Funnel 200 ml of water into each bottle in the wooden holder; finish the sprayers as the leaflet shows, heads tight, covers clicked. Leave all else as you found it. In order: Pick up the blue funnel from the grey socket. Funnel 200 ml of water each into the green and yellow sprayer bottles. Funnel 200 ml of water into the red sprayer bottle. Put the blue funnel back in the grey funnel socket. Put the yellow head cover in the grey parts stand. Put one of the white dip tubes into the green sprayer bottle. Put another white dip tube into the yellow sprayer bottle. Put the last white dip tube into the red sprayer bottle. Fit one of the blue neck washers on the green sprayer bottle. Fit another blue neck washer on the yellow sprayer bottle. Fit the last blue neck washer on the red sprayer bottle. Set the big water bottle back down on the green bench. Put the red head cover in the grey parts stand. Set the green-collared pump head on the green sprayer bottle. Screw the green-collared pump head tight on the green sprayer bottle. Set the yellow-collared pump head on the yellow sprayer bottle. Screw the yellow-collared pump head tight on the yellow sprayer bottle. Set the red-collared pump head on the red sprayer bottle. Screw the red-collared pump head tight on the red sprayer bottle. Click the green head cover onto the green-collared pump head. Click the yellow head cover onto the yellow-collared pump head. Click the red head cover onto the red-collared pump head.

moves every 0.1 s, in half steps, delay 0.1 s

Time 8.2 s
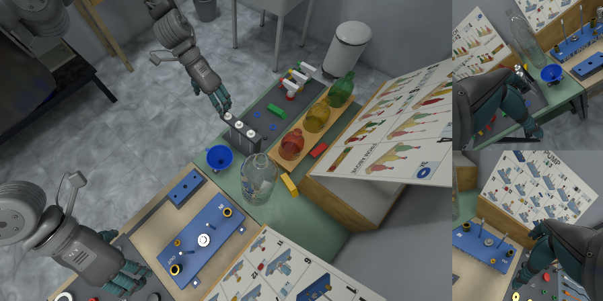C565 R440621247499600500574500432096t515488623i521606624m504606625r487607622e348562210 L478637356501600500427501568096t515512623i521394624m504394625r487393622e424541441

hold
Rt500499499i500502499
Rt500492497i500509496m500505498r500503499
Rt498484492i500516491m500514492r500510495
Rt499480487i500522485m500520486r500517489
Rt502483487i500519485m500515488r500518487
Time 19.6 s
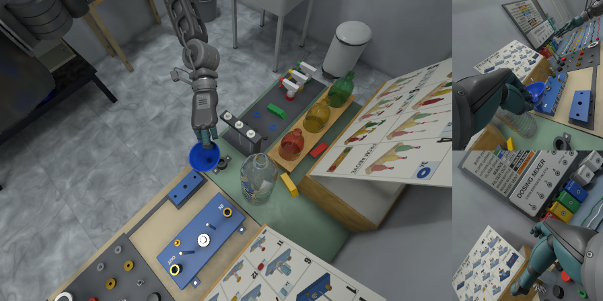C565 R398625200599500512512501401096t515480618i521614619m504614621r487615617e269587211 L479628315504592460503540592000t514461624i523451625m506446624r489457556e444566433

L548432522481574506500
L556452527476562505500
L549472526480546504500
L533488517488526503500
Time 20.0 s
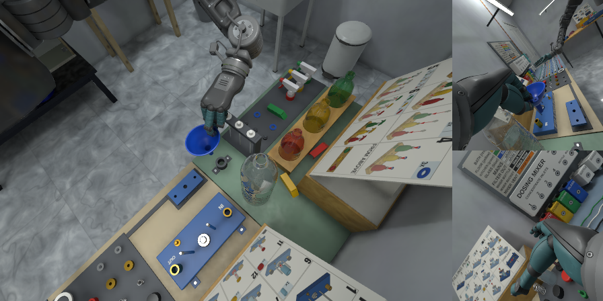C565 R399624200599500512512501401096t515480618i521614619m504614621r487615617e269587211 L487613318479586453547551572000t515461624i523451625m506446624r489456556e455567421

L514498507494510500500
hold
hold
L502502499503500501500
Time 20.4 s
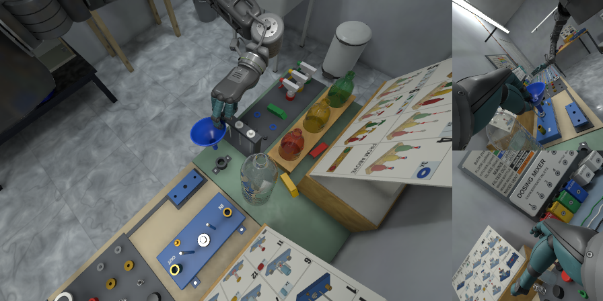C565 R398624200599500512512501401096t515480618i521614619m504614621r487615617e269587211 L490612320475584451552554566000t515461624i523451625m506446624r489456556e457567419

hold
L500500500
B500505500
B500513500
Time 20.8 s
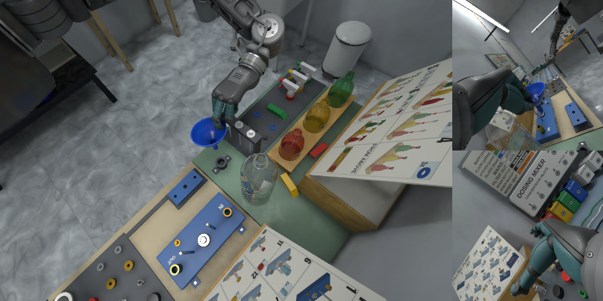C565 R398624200599500512512501401096t515480618i521614619m504614621r487615617e269587211 L490612320474584452552554566000t515461624i523451625m506446624r489456556e457567419

B500523500
B500532500
B501541500
B501548500
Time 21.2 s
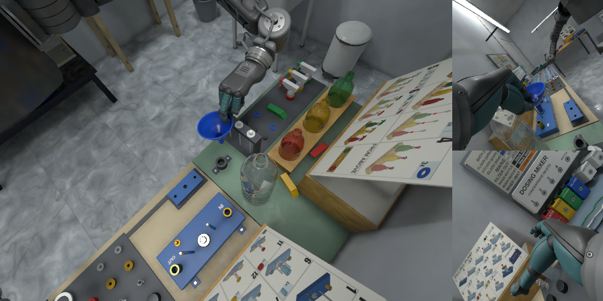C565 R405624207599500512512501401096t515480618i521614619m504614621r487615617e278587220 L496612327474584452552554566000t515461624i523451625m506446624r489456556e466567428

Lt506480492i499503498m499507497 B500555500
B500561500
B501566500
B501570500
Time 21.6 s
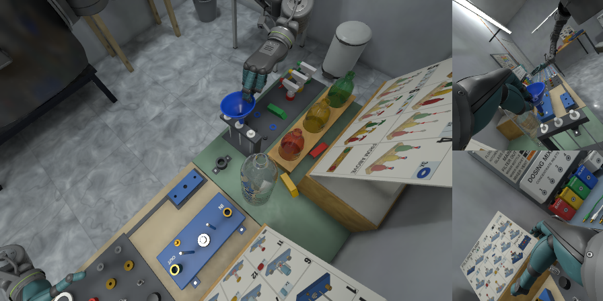C565 R419624222599500512512501401096t515480618i521614619m504614621r487615617e290587233 L510612342474584452552554566000t515461624i524451625m506446625r489456556e478567441

B500572500
B500574500
B501575500
B501574499
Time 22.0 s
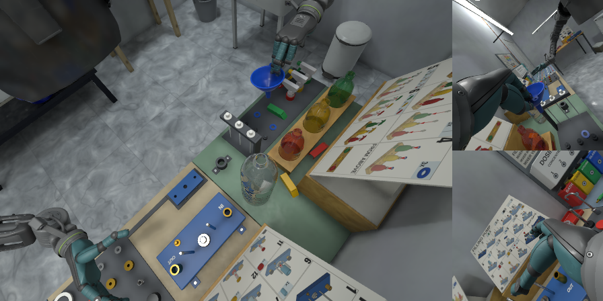C565 R442625246599500512512501401096t515480618i521614619m504614621r487615617e315587260 L533612366474584452552554567000t515461624i524451625m506446625r489456556e503567467

B501572499
B500568500
B500564500
B501559500
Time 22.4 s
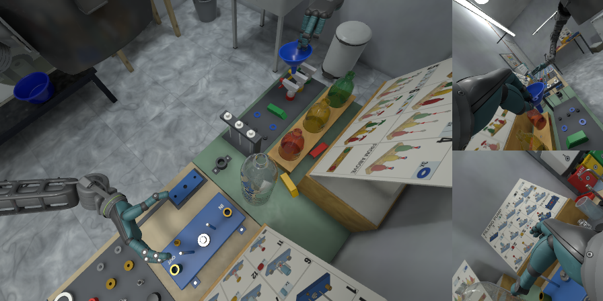C565 R462624267599500512512501401096t515480618i521614619m504614621r487615617e335587281 L553612387474584452552554566000t515461624i524451625m506446625r489456556e523567488

B501553500
B500546500
B500538500
B500529500
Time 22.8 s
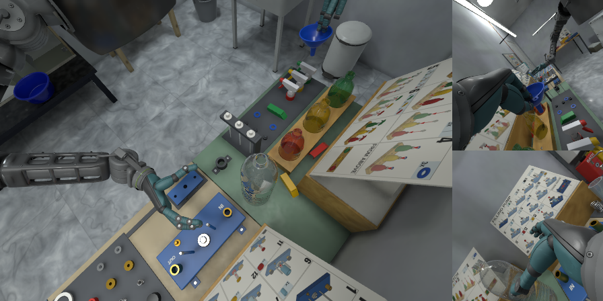C565 R476625282599500512512501401096t515480618i521614619m504614621r487615617e348587295 L568612402474584452552554566000t515461624i524451625m506446625r489456556e536567502

B500520500
B500511500
hold
hold
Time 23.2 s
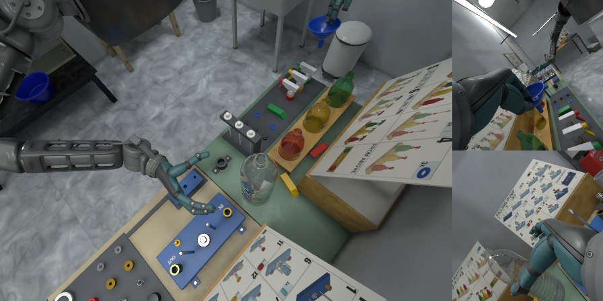C565 R482625288599500512512501401096t515480618i521614619m504614621r487615617e352587299 L573612407474584452552554566000t515461624i524451625m506446625r489456556e540567506

hold
hold
hold
hold
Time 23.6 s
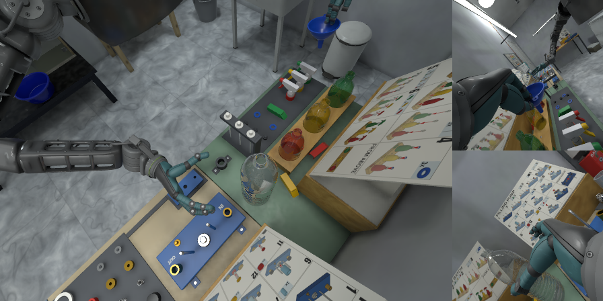C565 R481624287599500512512501401096t515480618i521614619m504614621r487615617e352587299 L573612407474584452552554566000t515461624i524451625m506446625r489456556e540567506

hold
R510514509500502500500 L517500483501492504500
R520530518500504500500 L537498464506482509500
R535552523500504500500 L558496440509472511500
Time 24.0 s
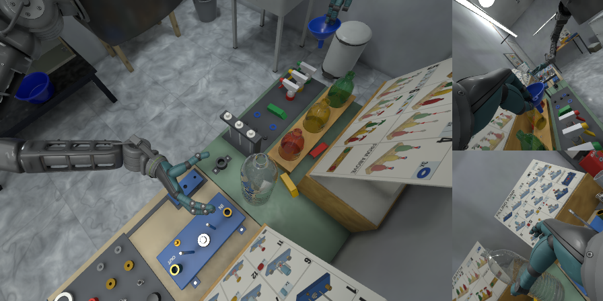C565 R482625288599500511511501401096t515480618i521614619m504614621r487615617e353588299 L574612406474584452550554568000t515461624i524451625m506446625r489456556e541567505

R544564519 L570496429510466513500
R549572508 L576498422510464515500
R547568498498498501500 L573502425510464515500
R537554491498496501500 L551516445508472510500
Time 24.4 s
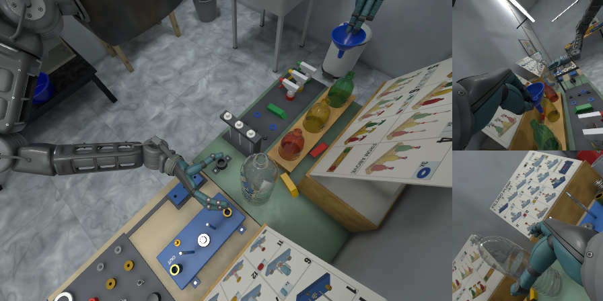C565 R490637291600499510510501400096t515480618i521614619m504614621r487615617e362600299 L587611393476585452529553580000t515461624i524451625m506446625r489456556e547569495

R524538490500496500500 L529528469504484505500
R510520492501498502500 L511526489
R503508497 L503512497500498500500
hold
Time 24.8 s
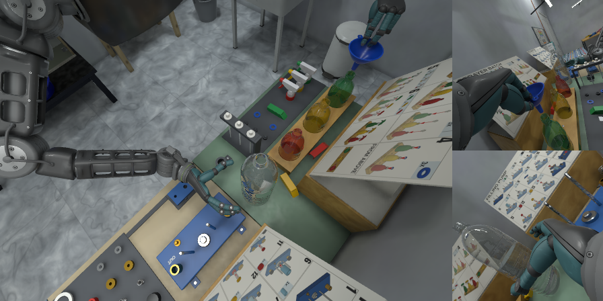C565 R496646290599500512512500401096t515480618i521614619m504614621r487615617e369605300 L595616385478585453516551585000t515461624i524451625m506446625r489456556e550570488

R500500500500500500500
hold
hold
R517500500 L497512499500496500500
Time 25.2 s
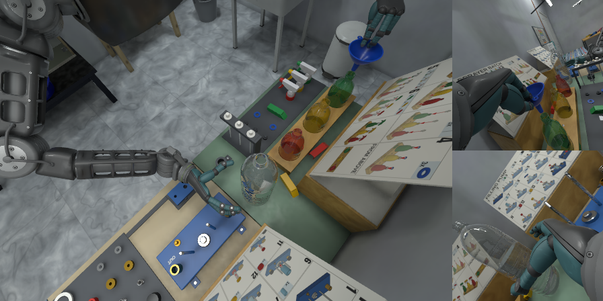C565 R496646290599500512512500401096t515480618i521614619m504614621r487615617e369605300 L595616385478585453515551585000t515461624i524451625m506446625r489456556e550570488

R533498502 L496526500503494501500
R545498505 L496536501
R548498507 L498534501
R548498507 L499534498
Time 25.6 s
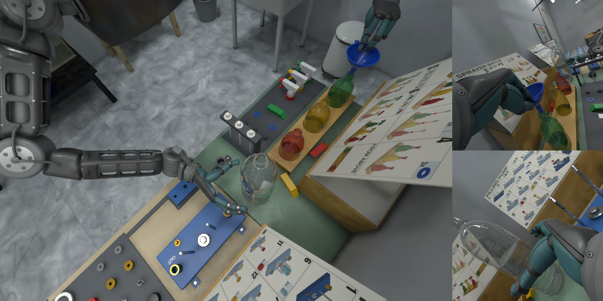C565 R503646290599500512512500401096t515480618i521614619m504614621r487615617e375608300 L594621385479586453513550586000t515461624i524451625m506446625r489456556e550572488

R545498505 L499530498
R541500505 L500520500
R534500504
R520500503
